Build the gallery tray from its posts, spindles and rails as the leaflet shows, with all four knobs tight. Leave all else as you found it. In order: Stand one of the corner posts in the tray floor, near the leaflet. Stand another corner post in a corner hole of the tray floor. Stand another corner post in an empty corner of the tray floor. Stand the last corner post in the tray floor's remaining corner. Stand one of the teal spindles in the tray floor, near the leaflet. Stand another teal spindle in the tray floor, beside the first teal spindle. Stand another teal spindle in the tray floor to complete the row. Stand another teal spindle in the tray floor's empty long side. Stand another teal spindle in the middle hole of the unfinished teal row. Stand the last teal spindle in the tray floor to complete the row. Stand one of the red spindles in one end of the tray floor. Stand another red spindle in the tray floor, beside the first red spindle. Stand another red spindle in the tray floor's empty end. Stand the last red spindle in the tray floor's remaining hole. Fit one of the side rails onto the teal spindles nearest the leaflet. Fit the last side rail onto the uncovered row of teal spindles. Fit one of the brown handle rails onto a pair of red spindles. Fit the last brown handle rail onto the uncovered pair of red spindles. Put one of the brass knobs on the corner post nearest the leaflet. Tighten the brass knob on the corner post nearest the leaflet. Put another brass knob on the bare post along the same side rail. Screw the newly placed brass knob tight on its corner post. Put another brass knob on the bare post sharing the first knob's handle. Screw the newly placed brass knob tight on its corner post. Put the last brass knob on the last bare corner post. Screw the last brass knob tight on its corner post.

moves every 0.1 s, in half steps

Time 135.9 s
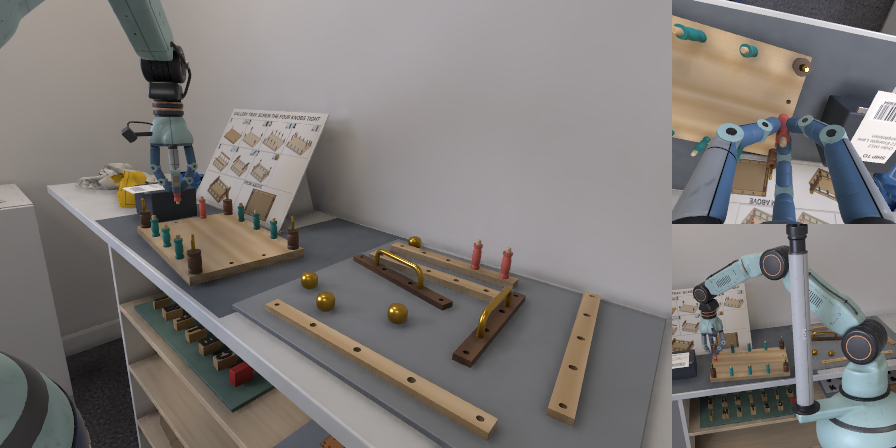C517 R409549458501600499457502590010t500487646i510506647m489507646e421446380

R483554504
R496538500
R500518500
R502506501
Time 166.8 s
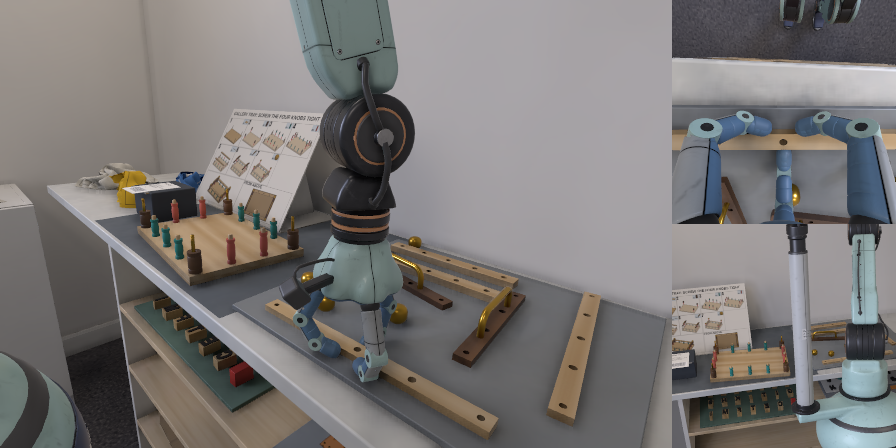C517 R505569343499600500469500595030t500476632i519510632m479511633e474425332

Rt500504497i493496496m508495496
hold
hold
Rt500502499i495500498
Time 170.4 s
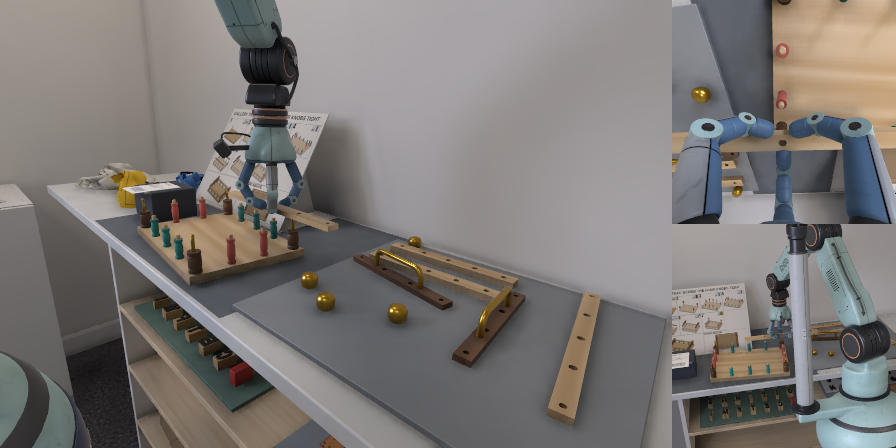C517 R468547420499600498480502598025t500479631i516506630m480511632e449426356

R452496600500504500500
R453496598502504501500
R454496596502504501500
R458498587502504501500
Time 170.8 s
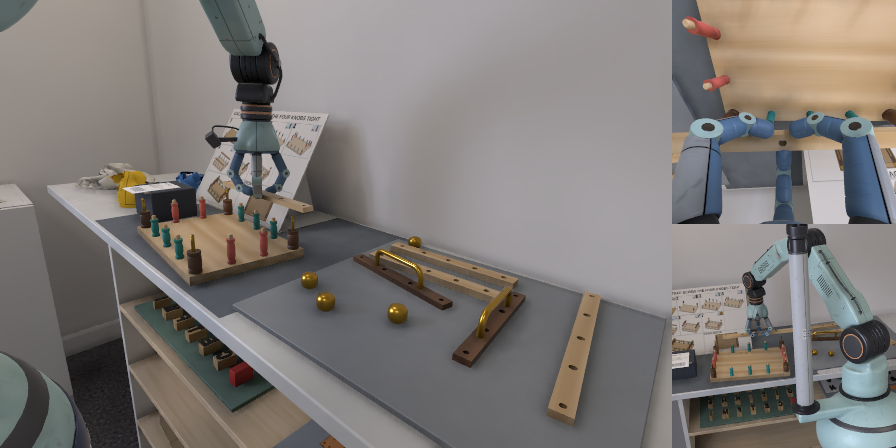C517 R460546439499600497483503598025t500479631i516506630m480511632e445435369

R465504572502504501500
R478514547i493503497m510493494
R488520523
R496512510
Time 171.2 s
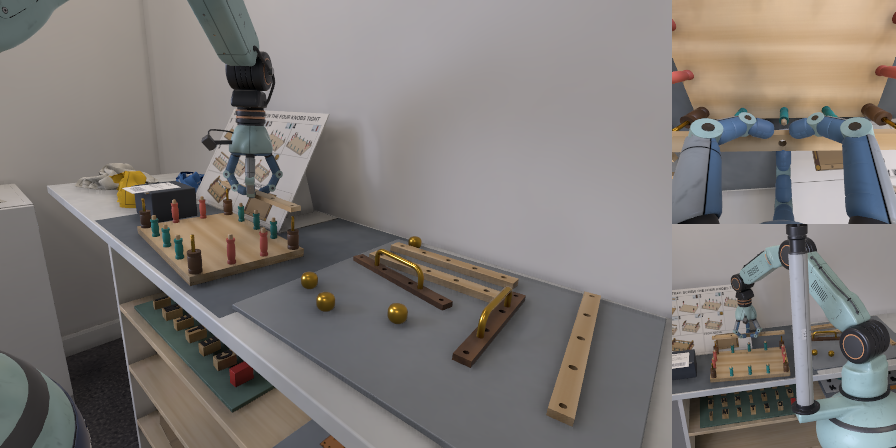C517 R454550450499600497484503599024t500479631i516506630m479511632e442443376

hold
hold
R501500498
Ri493504498m510493494
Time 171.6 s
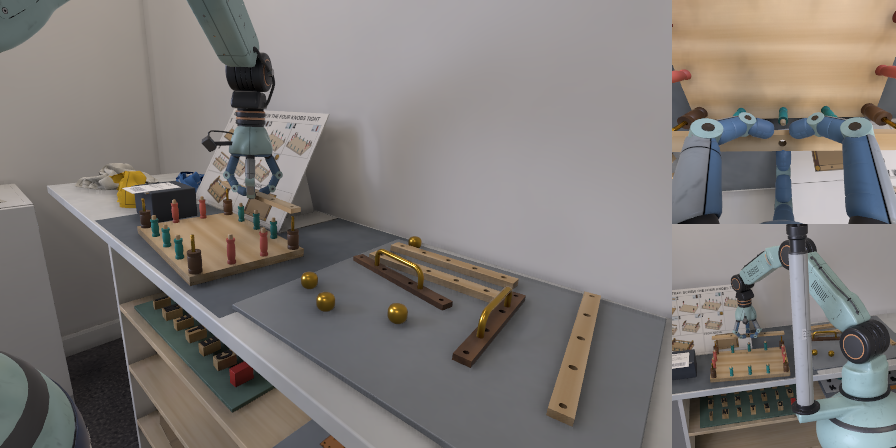C517 R454550450499600498484502599024t500479631i516506630m479511632e442443376

hold
R500500500
Ri495499497m511495495
hold
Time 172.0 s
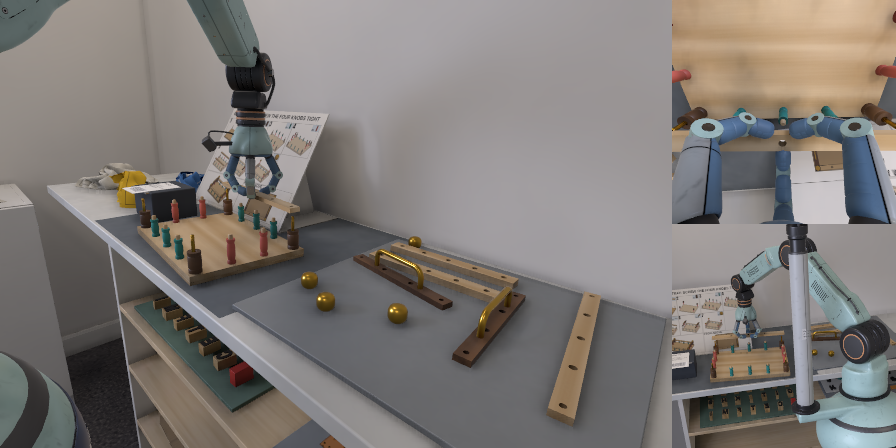C517 R454550450499600498484502599024t500480631i515506630m479511632e442443376

R500506500500498500500
R498510499502498501500i494500497
R499512497502498501500
R501510498i493501497
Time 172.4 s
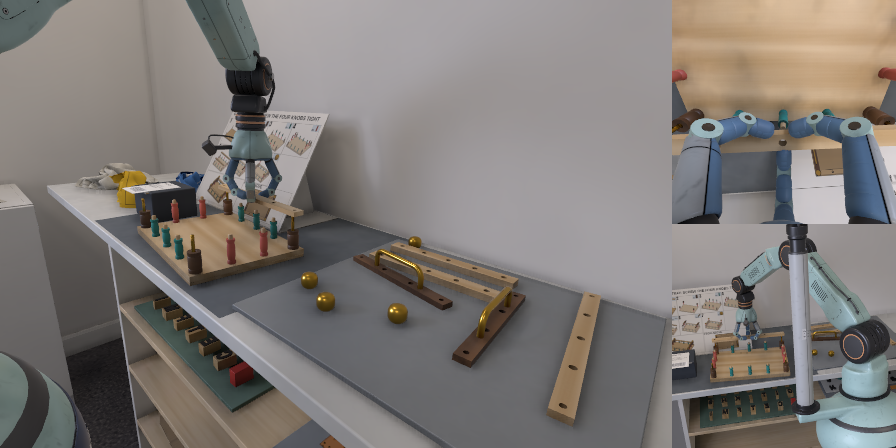C517 R454552450498600499483501599024t500480631i516505630m480511632e443443376

R500508500
R499508502m509494495
hold
Ri494502498
hold
hold
Rm509494496
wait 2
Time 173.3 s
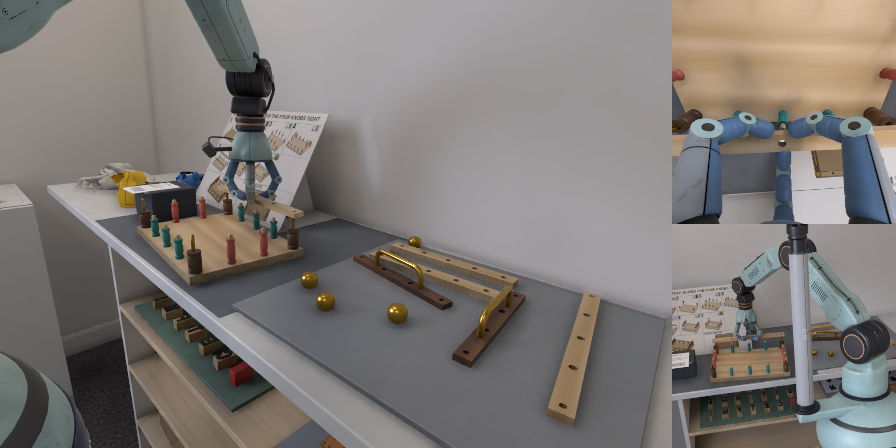C517 R454552450499600499483501599024t500480631i516505630m480511632e443444377

R502500501499502502500
R501496503498504503500
R501494503498506503500i493503497
R499492502495506504500
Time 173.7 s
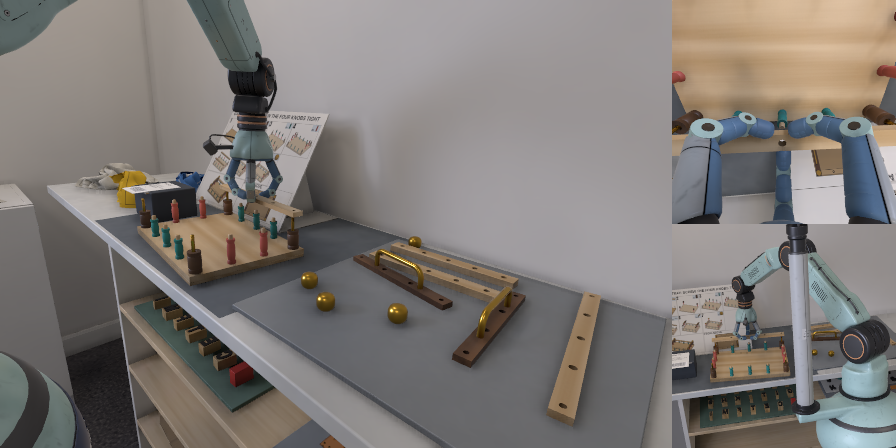C517 R454551450497600498486502599024t500480631i516505630m480511632e443444377

hold
hold
hold
Ri494503498
hold
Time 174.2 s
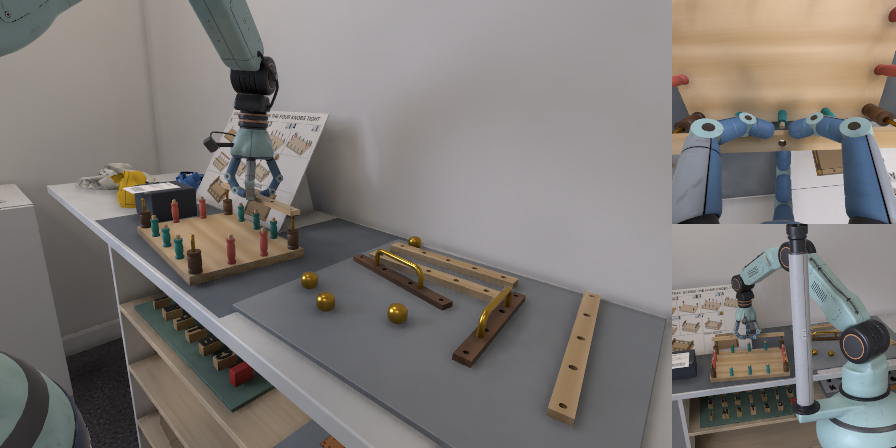C517 R454551450496600496487503599024t500480631i515505630m480511632e443445377

hold
R500502500503498499500
R499502497504496498500
R499504497
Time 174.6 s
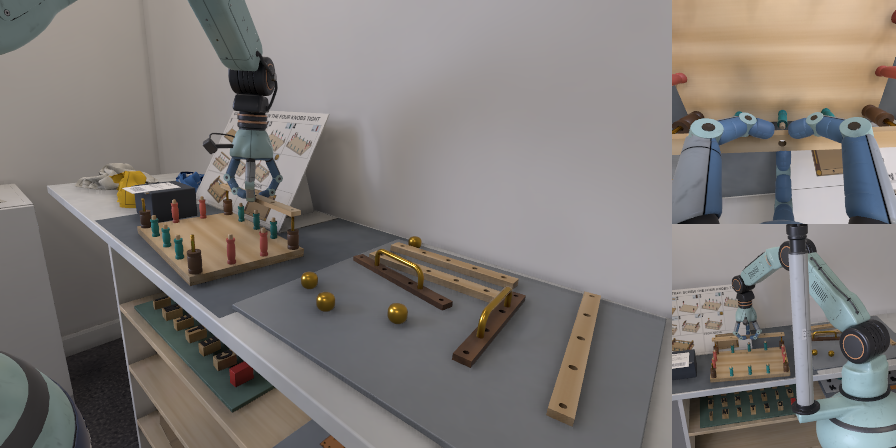C517 R454551450497600498485502599024t500480631i515505630m480511632e443444377

R501506498
R500510500
R500508500i494504498m509493494
R500504500
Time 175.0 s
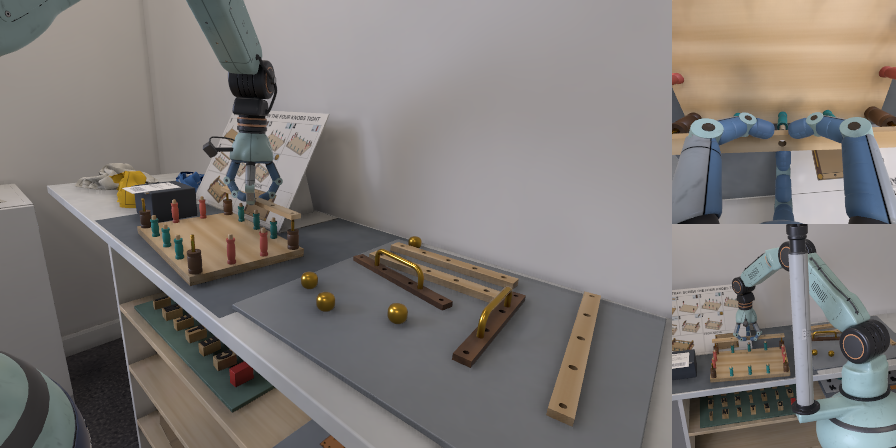C517 R454553450497600498485502599024t500480631i515505630m479511632e443445377

hold
hold
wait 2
R500506500502500501500
R499508502
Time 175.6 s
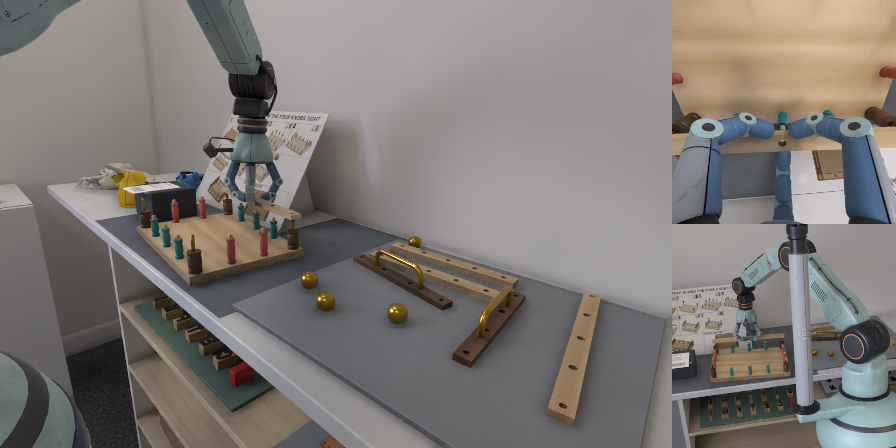C517 R454553450496600498485501599024t500480631i515505630m479511632e443445377

R497506501
R498504499
Ri493504498
R504502498
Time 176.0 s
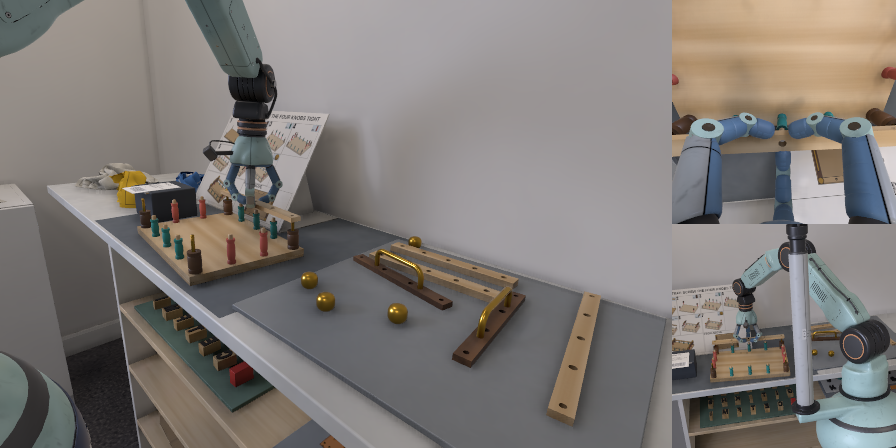C517 R454554450496600498485501599024t500480631i515505630m479511632e443445377

R504502500
R502502504
R498500503
R496500502
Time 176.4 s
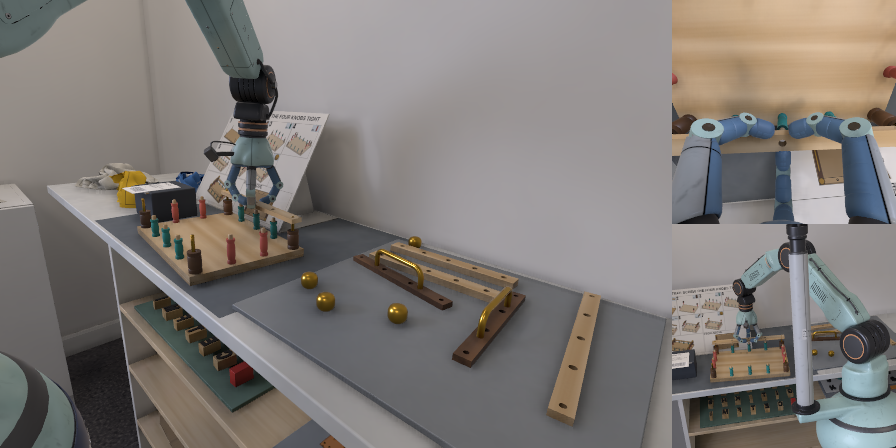C517 R454555450496600498485501599024t500480631i515506631m479511632e443446378

R497502501m509493495
R499502497
Ri493505498
R504502498t500502499
